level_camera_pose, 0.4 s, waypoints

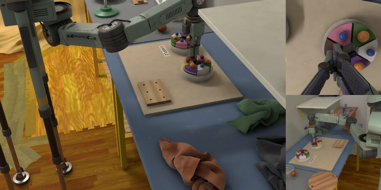R 190 813 1428, 2 100 0, 39 -1 -92, 0. Base. Camera 911, -2 59 81, 100 3 0
R548703607502600500539499408000 B500500500

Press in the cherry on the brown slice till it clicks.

R547702607500600500539500408000
